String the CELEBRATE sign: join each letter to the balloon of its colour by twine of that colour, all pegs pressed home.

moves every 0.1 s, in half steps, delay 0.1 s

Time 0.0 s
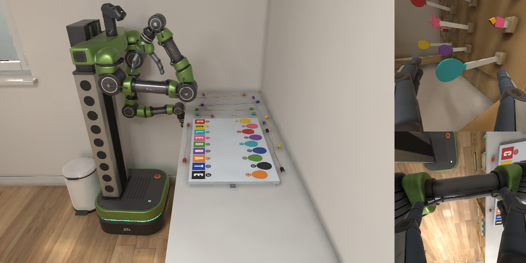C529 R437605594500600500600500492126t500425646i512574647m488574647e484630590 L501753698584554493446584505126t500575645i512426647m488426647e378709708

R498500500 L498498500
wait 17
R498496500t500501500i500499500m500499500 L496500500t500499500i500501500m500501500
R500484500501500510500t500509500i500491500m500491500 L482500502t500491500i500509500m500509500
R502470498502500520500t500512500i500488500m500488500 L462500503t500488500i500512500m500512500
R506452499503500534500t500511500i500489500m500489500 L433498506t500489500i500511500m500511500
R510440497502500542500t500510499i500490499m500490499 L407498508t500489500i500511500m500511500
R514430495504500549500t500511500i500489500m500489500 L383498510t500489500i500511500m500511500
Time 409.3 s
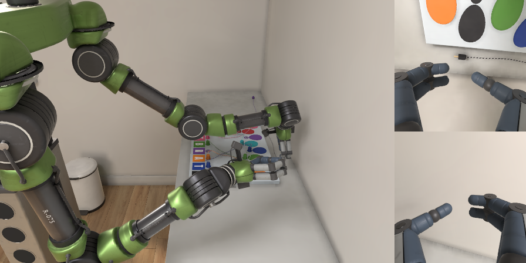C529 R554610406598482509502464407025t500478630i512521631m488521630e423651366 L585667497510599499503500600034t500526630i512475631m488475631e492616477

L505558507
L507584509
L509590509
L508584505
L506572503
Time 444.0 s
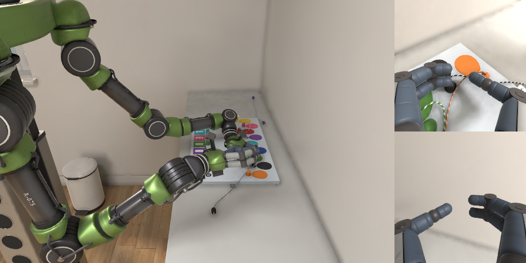C529 R537610419598482509502464407025t500479630i512521631m488521630e408651380 L556677496566550443431509428025t500522630i512479630m488480630e453634509

Lm500495505
Lm500494505
Lm500493505
hold
Lm500492506
L498506498498500502500
L496496500500500500500m500491506
L492490505
L485484513498498500500
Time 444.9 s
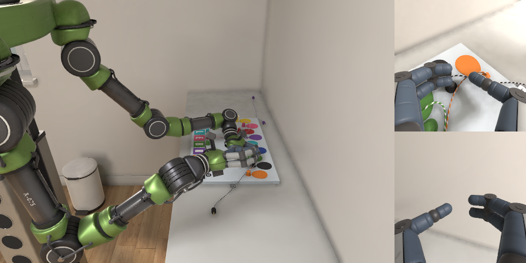C529 R538610420598482509502464407025t500479630i512521631m488521630e408651380 L556677496566550444431509428025t500522630i512479630m488480631e452635508

L476472520498492500500
L468460525498484500500m500492503
L470454521497476506500m500499499
L473458512497470514500m500505496
L478462502494466520500m500506496
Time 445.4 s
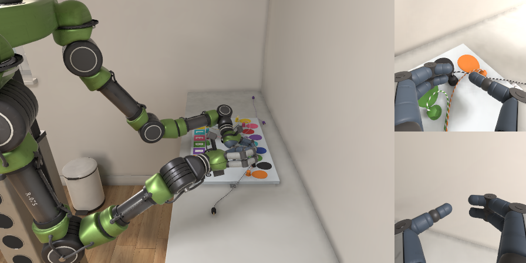C529 R538610420598482509502464407025t500478630i512521631m488521630e408651380 L552671501569551449438507422028t500522630i512479630m488474634e444640507

L480466496494462526500m500505497
L476468494494460528500
L472472494493458530500
L466478493491458529500
L463482491491460529500
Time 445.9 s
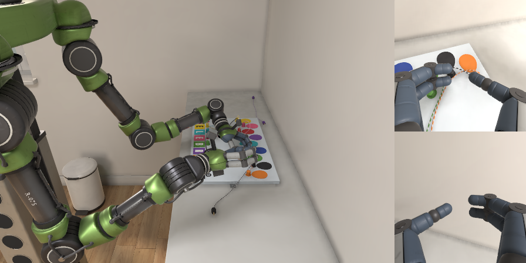C529 R538610420598482509502464407025t500479630i512521631m488521630e408651380 L548666501571561464457496410026t500522630i512479630m488479631e437643503

L463486489491460529500
L463490489491460531500
L463494489491460531500
L463496489491460531500
L461498487491460529500
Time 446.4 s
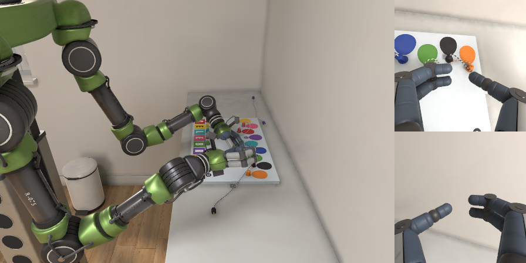C529 R538610420598482509502464407025t500479630i512521631m488521630e408651380 L541663499564575480488484402026t500522630i512479630m488479631e428647498

L463498487491460529500
L461500487491458529500
L463502489491458531500
L463504487491458531500
L465502489491460531500
